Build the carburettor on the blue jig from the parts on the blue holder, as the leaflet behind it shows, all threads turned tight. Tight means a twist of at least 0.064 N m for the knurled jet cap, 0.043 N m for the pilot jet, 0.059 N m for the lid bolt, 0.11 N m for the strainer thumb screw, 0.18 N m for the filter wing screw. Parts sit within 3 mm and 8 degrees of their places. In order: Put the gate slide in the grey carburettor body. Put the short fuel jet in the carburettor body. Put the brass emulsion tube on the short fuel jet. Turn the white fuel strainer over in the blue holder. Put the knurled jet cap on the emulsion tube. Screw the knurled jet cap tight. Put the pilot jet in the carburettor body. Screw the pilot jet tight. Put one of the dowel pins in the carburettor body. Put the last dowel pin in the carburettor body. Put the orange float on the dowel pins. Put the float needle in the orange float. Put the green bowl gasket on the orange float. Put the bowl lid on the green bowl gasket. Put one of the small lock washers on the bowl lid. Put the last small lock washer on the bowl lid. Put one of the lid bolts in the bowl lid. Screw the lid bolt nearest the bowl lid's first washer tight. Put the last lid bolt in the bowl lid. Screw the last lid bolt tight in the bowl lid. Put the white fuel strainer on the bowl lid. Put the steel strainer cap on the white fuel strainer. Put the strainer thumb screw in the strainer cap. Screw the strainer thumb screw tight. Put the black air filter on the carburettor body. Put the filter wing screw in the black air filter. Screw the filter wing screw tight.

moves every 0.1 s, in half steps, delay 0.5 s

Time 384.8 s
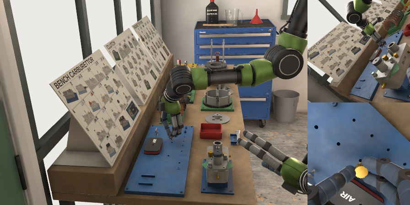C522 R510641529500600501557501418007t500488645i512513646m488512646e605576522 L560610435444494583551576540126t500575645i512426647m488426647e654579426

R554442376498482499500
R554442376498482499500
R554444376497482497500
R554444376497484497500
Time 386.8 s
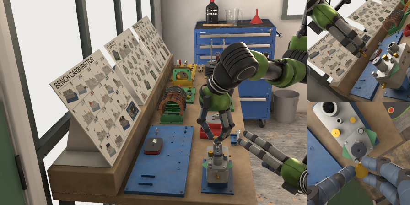C522 R538611462502600499576498435007t500488645i512513646m488512646e614577506 L560610435444494583551576540126t500575645i512426647m488426647e654579426

R507522508
R503518503
R502516501
R502518501
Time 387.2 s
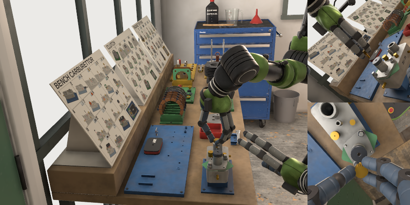C522 R539614463502600498576497435007t500488645i512513646m488512646e615577507 L560610435444494583551576540126t500575645i512426647m488426647e654579426

R502520501
R502516501
hold
hold
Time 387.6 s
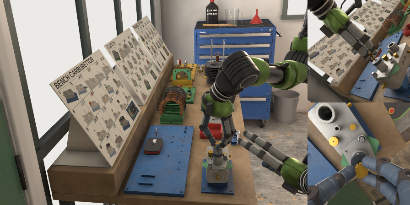C522 R540618464502600498576497435007t500488645i512513646m488512646e617578509 L560610435444494583551576540126t500575645i512426647m488426647e654579426

hold
hold
Rt500503499i500496499m500497499
Rt500499500i500499500m500499500
